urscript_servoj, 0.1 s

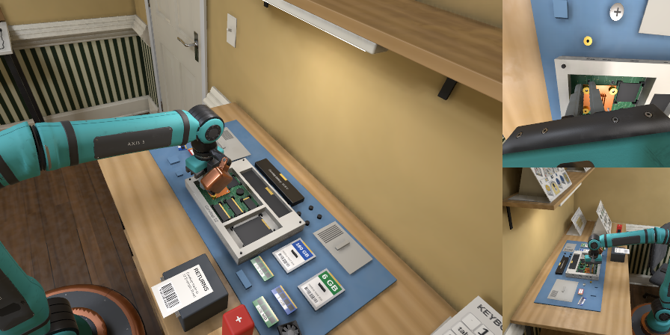R joints 12 -5 106 0 78 79, 593 -110 48, 1 0 -100, 100 0 1, 12. Base. Camera 134 -617 743, 60 44 -67, 65 -75 8
servoj([0.2047, -0.0874, 1.8539, 0.0019, 1.3673, 1.3705])
rq_move(227)
set_base([0.000, 0.000, 0.0000])

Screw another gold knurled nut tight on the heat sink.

servoj([0.2041, -0.0855, 1.8523, 0.0001, 1.3678, 1.7203])
rq_move(238)
set_base([0.000, 0.000, -0.0001])
